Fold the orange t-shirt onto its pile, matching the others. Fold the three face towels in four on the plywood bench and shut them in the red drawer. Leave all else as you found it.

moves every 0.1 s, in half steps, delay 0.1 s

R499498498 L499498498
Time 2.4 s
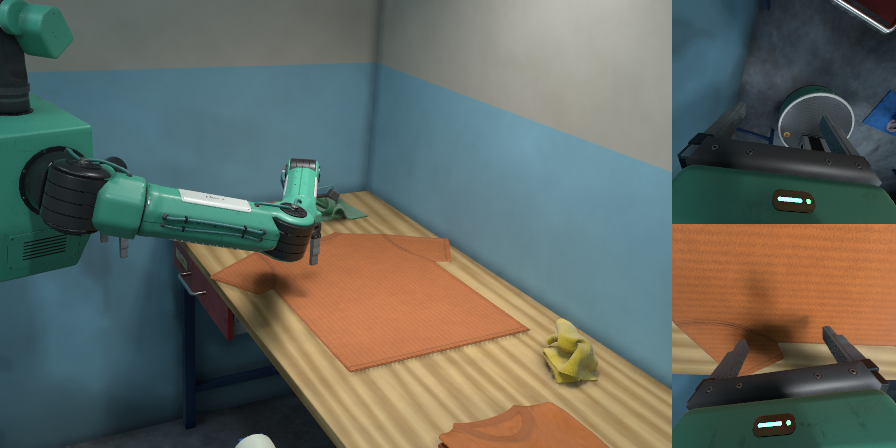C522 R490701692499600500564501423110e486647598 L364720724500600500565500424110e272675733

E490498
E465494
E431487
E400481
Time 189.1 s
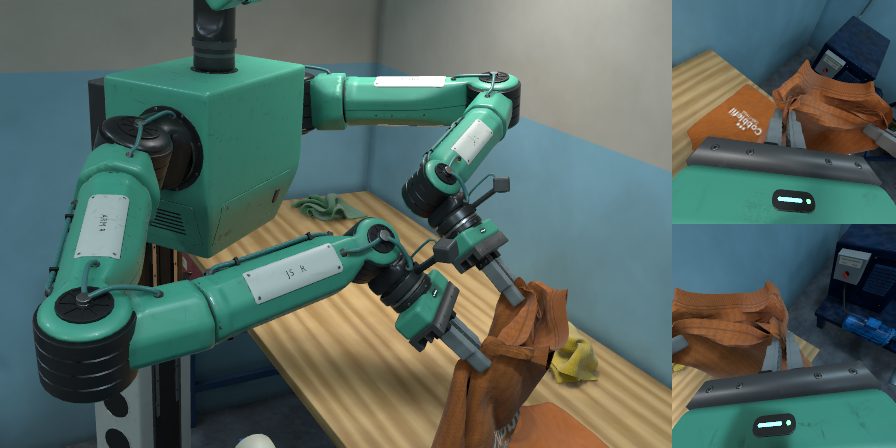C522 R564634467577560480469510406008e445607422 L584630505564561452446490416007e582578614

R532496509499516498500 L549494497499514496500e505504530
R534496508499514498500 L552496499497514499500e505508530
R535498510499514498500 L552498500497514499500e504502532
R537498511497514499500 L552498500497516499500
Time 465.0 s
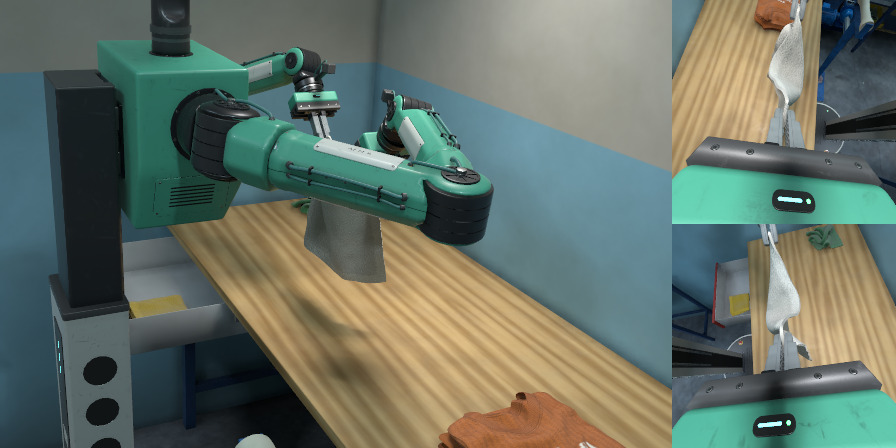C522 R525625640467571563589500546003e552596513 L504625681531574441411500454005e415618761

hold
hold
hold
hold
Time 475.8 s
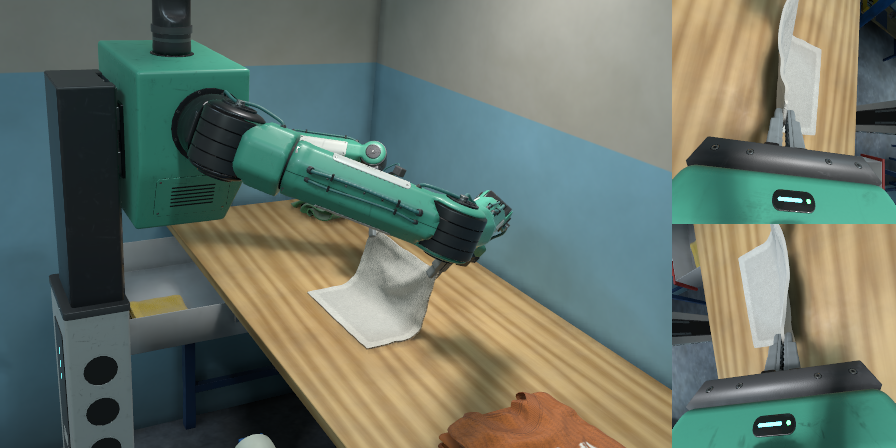C522 R569688646455584530585529544003e557619546 L539690700506577437415471456005e443640743

R514526507 L514528507
L504508502
R498498499
hold
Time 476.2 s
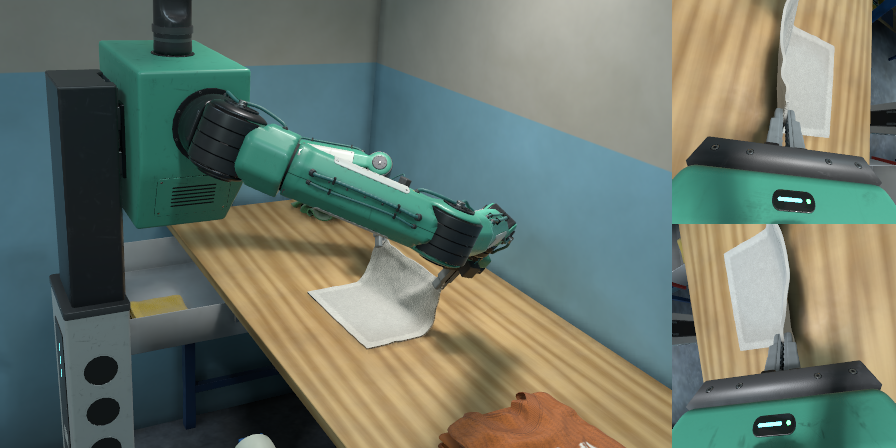C522 R573694648456585530585528544003e556622550 L543697702507578437415472456005e446642740

R498498499
hold
hold
hold
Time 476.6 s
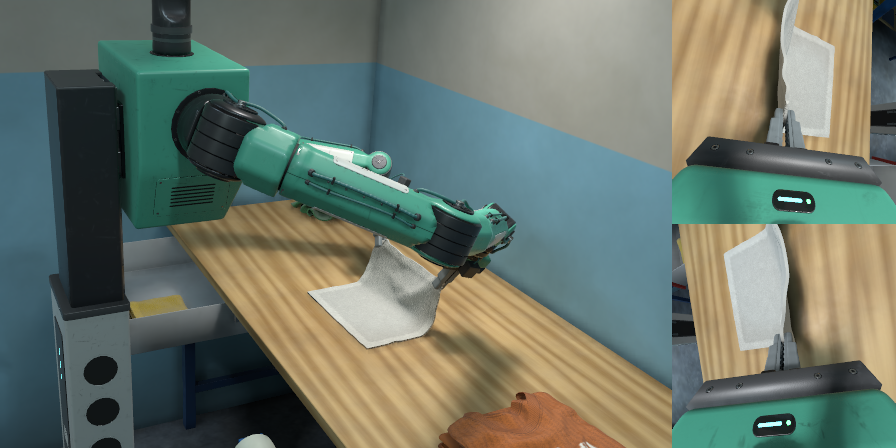C522 R573694648457585530585528544003e556622550 L543697702507578438415472456005e446642740

L498496499
hold
hold
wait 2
R488498493506500489500e501490480 L489498494507500488500
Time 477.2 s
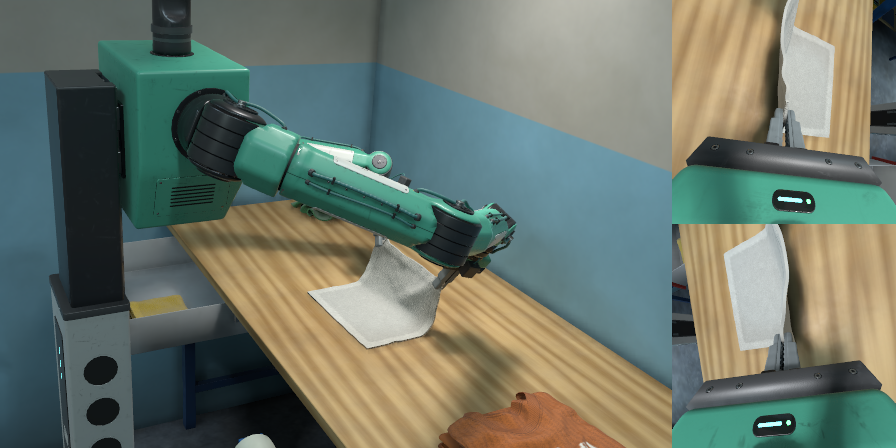C522 R573694648457585531585528544003e556622550 L543697702507578438415472456005e447642740

R477498488510500476500 L481498490513500475500
R472498485516500470500 L475498487516500470500
R472498485516500470500 L475498487515500472500e450502521
R470504484514500473500 L473502486514500473500
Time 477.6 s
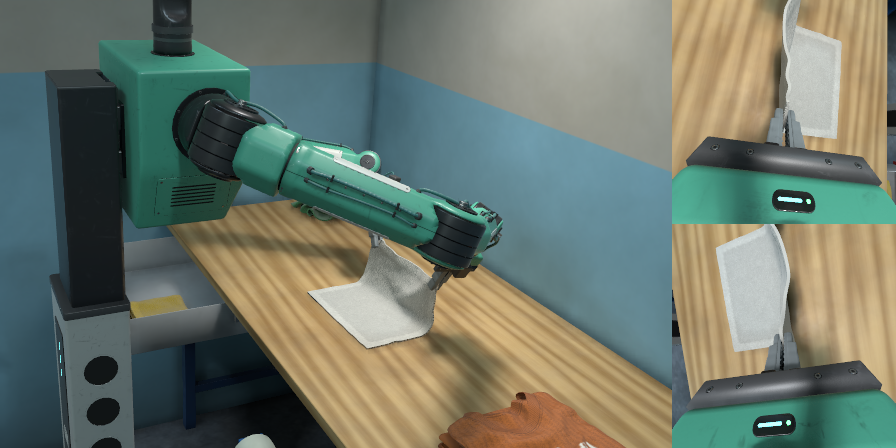C522 R569694646469588536588512546003e556620541 L541697700519581444412488454005e438643743

R468510483513500475500 L472508485514500473500
R466512482513500475500 L470510484511500474500
R466510482514500473500 L465510484511500474500
R464510483514498473500 L465510484513500475500
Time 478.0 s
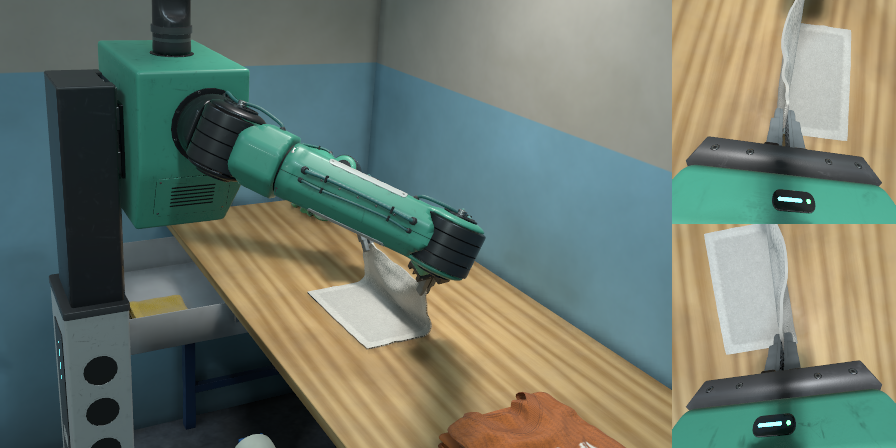C522 R563696643486588545589491546003e554619530 L535698697534581452412510454005e426644747

R464510483513498475500 L466510482513500475500
R466516482511500479500 L468512483511500479500
R468520483512500481500 L470518484508500481500
R468522483509500482500 L470520484508500484500
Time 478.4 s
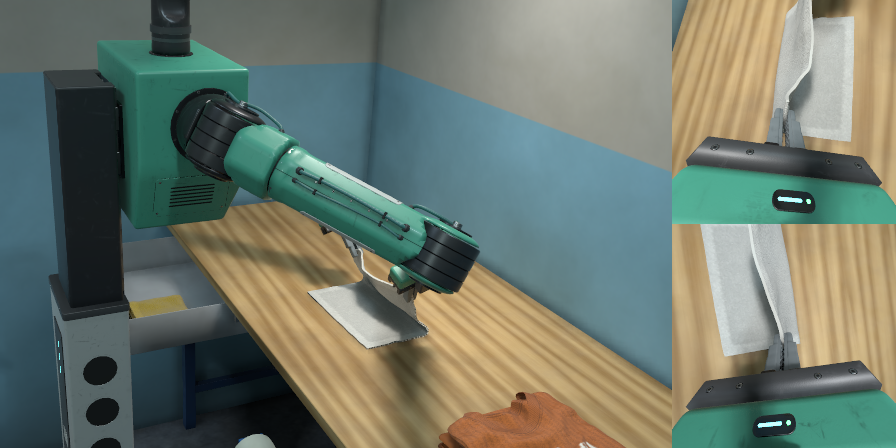C522 R556699639501585553585471544003e550622521 L528701694548578459415530456005e415646748

R467522485509500482500 L468520483508500484500
R468520483509500482500 L468520483509500482500
R470520484509500482500 L470522484509500482500
R473520486507500486500 L473520486506500485500
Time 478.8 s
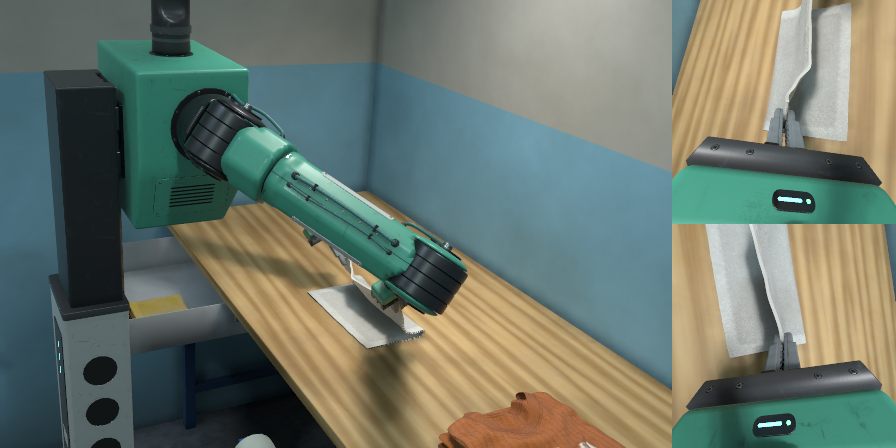C522 R549704636511580559580458542003e545628515 L522706691558574464420543459005e406648747

R475522487506500489500 L477520488503500490500
R479522489505500491500 L479520489505500491500
R478522491505500491500 L479520489505500491500
R476520490506500489500 L477520488505498491500
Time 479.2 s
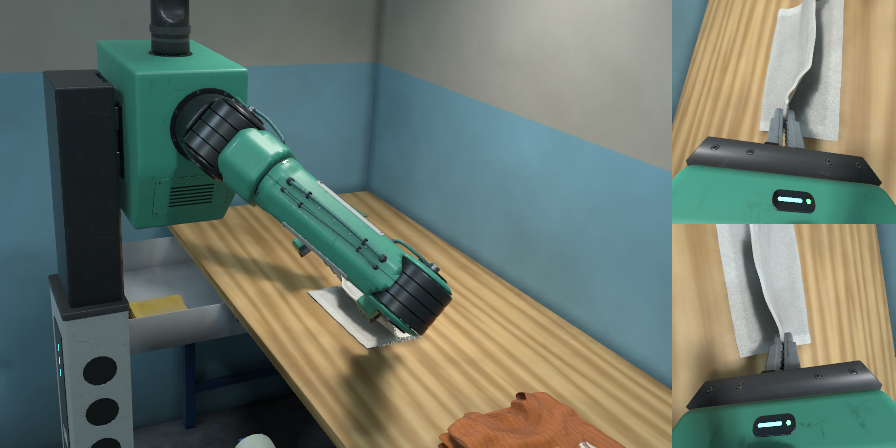C522 R544709633518576562577450540003e539635511 L517710688564570467424551461005e399651745

R477518488505500491500 L479518489504498493500
R484512492503500495500 L486510493503500495500
hold
hold
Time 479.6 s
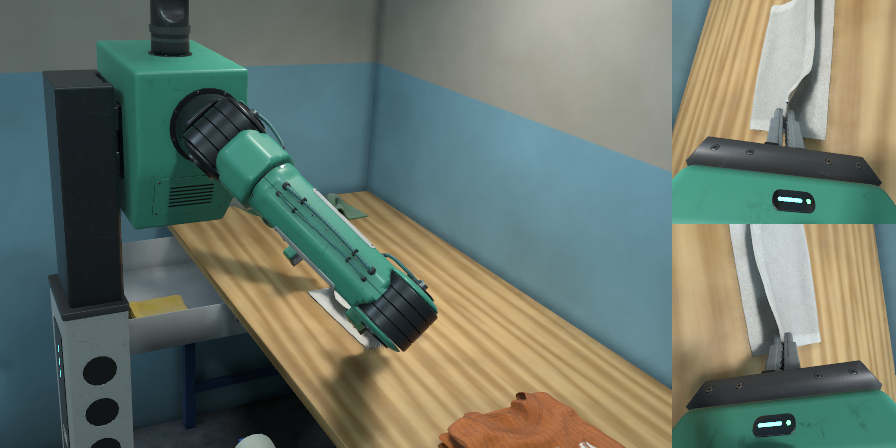C522 R540713631522573564574444538003e535639508 L513714686567567469427556462005e394654742

R500500500
hold
hold
L496500498
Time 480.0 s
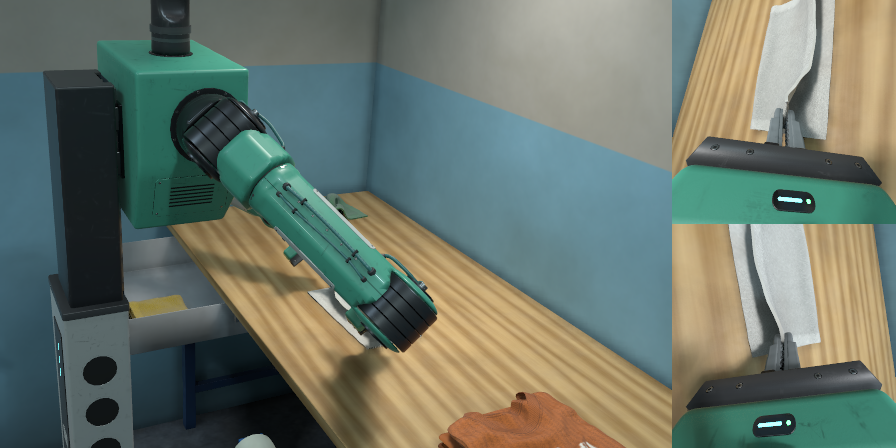C522 R540713631522573564574444538003e535640508 L513714686568567469427556462005e394654742

R493504496502500496500 L493504496502500496500
R486512493503500495500 L488510493504500493500
R482516491504500493500 L482512491505500491500
R482514491504500493500e487514495 L482510491505500491500
